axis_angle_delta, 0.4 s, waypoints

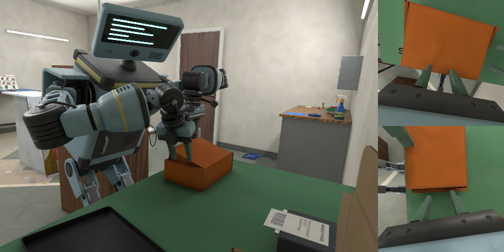R 518 -121 109, -2 37 -93, 98 21 6, 44. L 455 14 140, 0 0 -100, 5 -100 0, 44. Base. Camera 961 -710 358, -57 80 -20, 81 59 4

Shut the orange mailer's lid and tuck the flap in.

right position: 5.7 -4.2 1.6; rotation: -0.10 -0.96 -0.27 12.8
left position: 0.3 0.0 -4.0; rotation: 0.19 -0.98 -0.04 0.2
base: 0.0 0.0 0.0
